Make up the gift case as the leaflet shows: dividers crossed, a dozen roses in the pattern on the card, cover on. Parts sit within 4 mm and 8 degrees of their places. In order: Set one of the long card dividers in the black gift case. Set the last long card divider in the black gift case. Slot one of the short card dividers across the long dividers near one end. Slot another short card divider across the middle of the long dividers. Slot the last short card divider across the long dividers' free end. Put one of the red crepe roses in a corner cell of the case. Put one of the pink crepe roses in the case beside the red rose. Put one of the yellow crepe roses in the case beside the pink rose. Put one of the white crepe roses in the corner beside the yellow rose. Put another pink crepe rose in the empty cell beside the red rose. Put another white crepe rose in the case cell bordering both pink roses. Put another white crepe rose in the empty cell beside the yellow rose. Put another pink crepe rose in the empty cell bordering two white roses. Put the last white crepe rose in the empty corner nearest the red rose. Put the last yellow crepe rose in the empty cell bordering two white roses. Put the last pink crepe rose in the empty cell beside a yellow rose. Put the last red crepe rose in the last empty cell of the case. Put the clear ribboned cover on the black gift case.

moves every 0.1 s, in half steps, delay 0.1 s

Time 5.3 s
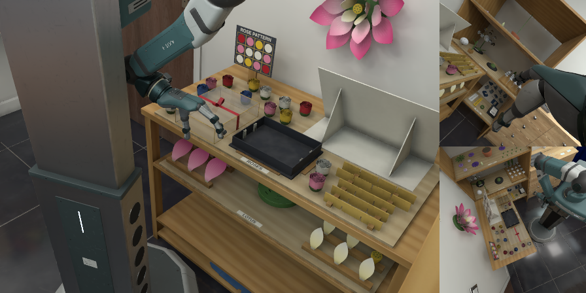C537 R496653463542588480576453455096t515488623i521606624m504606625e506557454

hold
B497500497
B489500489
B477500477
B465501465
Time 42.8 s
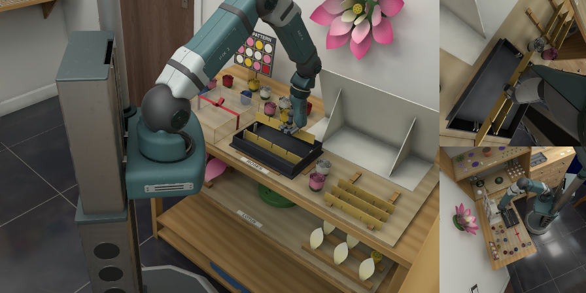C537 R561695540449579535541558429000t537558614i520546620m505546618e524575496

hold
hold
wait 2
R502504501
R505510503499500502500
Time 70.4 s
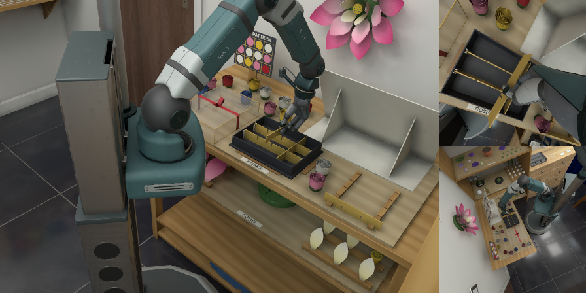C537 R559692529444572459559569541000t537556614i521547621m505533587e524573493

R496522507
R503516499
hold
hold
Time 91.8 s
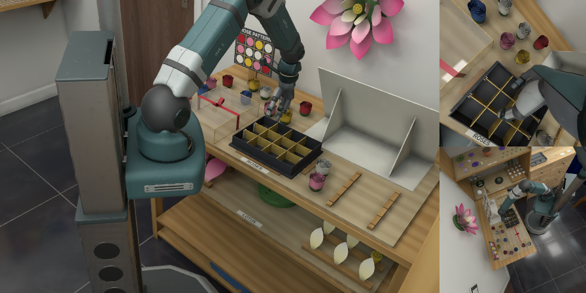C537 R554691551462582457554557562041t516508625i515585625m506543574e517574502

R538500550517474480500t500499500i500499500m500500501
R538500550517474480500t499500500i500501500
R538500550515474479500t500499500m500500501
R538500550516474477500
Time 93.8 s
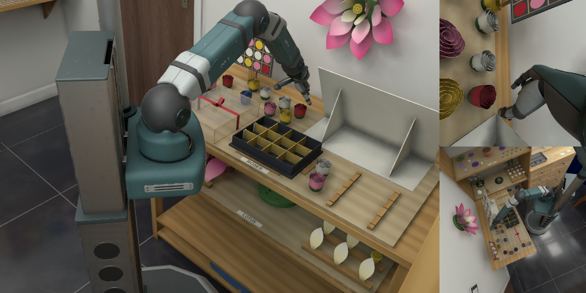C537 R591696597552585497506499600036t515512625i515581625m506543574e523595514

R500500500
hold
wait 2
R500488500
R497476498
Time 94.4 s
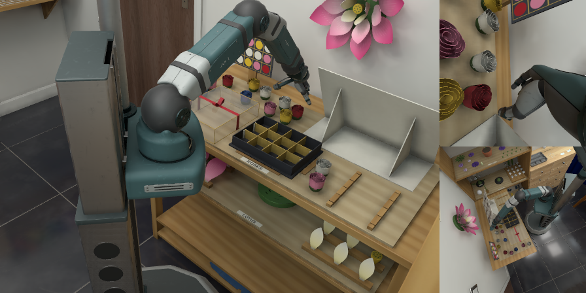C537 R591696597552586497506499600036t515512625i515581625m506543574e523595514

R484474488
R469480477500498500500
R456496467
R452512463500496500500
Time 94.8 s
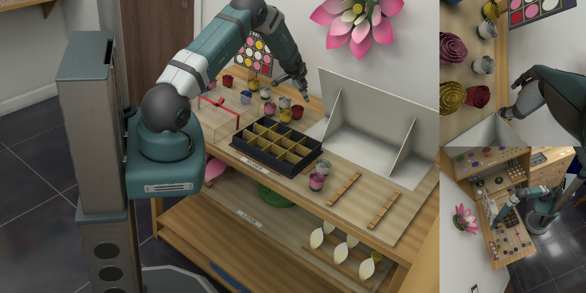C537 R587691594552586498505499600036t515512625i515581625m506543574e521590512

R467524474
R485526489
R498518496500500500500
hold
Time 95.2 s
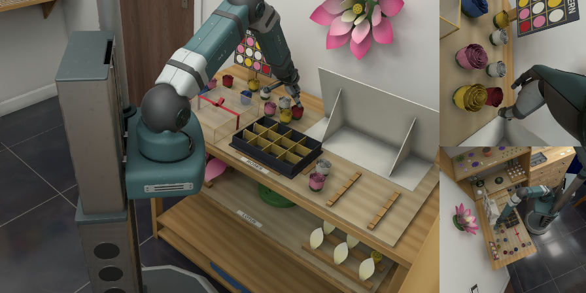C537 R581695589552585499504499600036t515512625i515581625m506543574e519586511

hold
hold
hold
R502486501
R500474500
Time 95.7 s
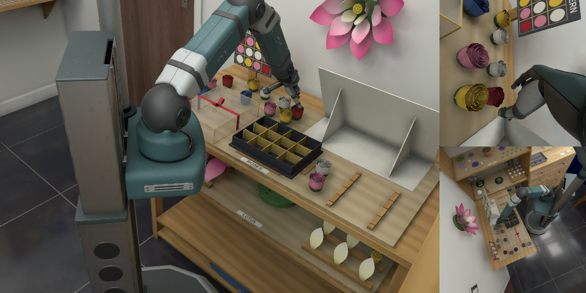C537 R581696589552585499504499600036t515512625i515581625m506543574e519587511

R500478500
R500496500
R502514501
R502524501
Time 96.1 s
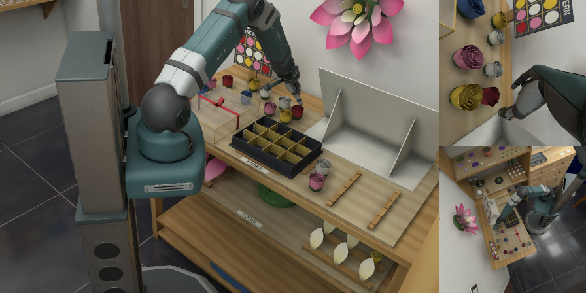C537 R581693589552585499504499600036t515512625i515581625m506543574e518585510

R500520500
R500508500
hold
hold
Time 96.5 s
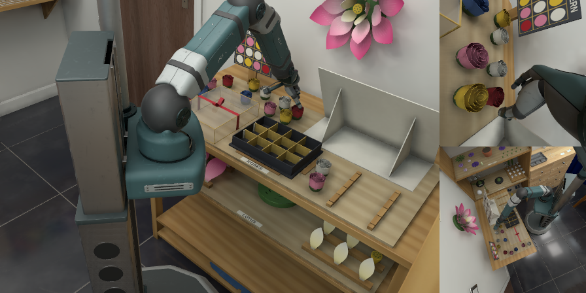C537 R581696589552585499504499600036t515512625i515581625m506543574e519587511

hold
R500486500
R500474500
R498476499499500502500
R499494497
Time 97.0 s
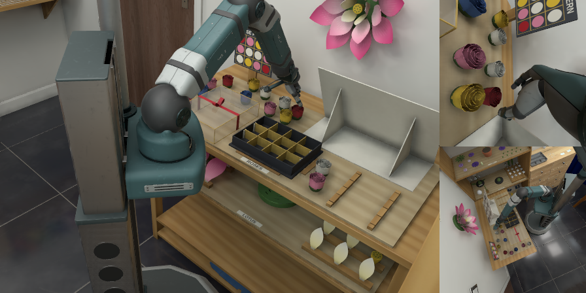C537 R581694589552585499504499600036t515512625i515581625m506543574e519585511

R501514498
R500526500
R500520500
hold
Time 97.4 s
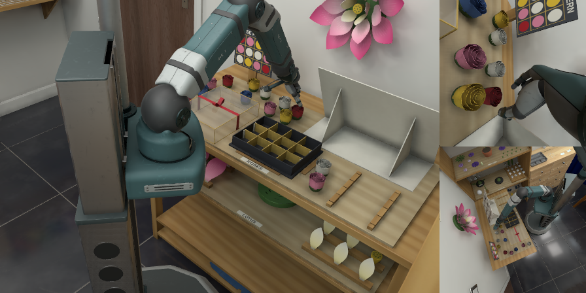C537 R581695589552586498504500600036t515512625i515581625m506543574e519586511

hold
hold
hold
R500484500
R500472500
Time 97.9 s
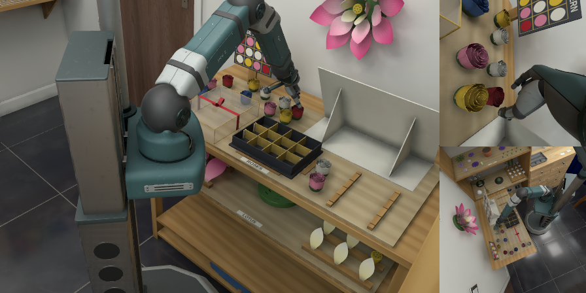C537 R581696589552586498504500600036t515512625i515581625m506543574e519587511

R498478499
R499496497500500500500
R501514498
R501524498
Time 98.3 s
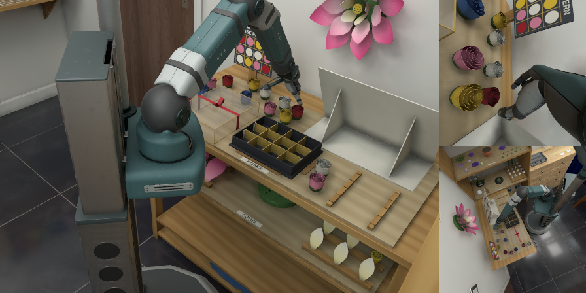C537 R581693589552586498504499600036t515512625i515581625m506543574e518584510

R500520500
hold
hold
hold
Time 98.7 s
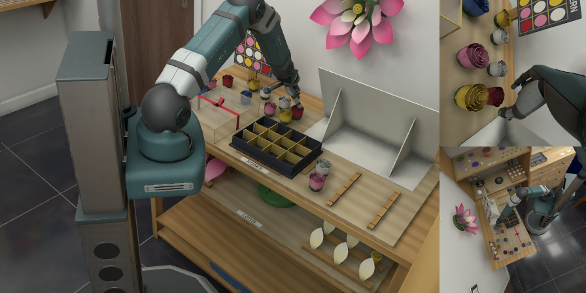C537 R581696589552586498504500600036t515512625i515581625m506543574e519587511

hold
R500516500501500498500
R502532501
R502540501
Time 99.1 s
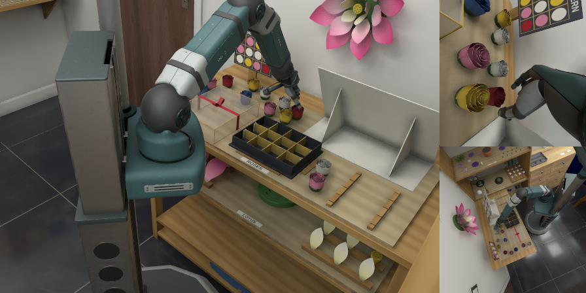C537 R581698589552585499504499600036t515512625i515581625m506543574e519587512

R500536500
R498522499
hold
hold
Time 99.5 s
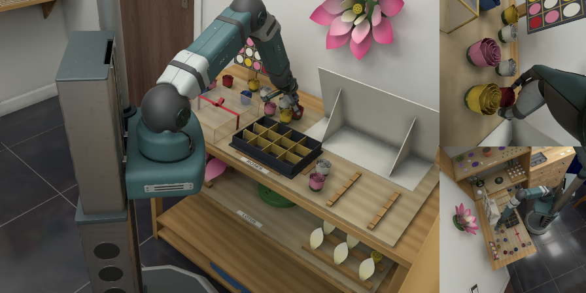C537 R581704589552585499504499600036t515512625i515581625m506543574e521592514

hold
R500500500
Rt500505500i500495500
hold
Rt500505500i500495500
Rt500504500i500495500
Rt500504500i500495500
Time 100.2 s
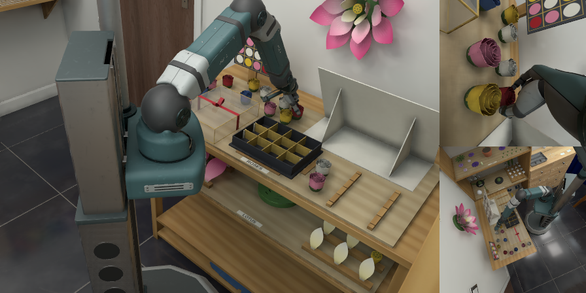C537 R581704589552585499504499600029t516516625i515576626m506543574e521592514

Rt500501500i500498500
Rt500503499i500497499m500500498
Rm500500497
R500498500t500506499i500495499m500500497
R500484500m500500497
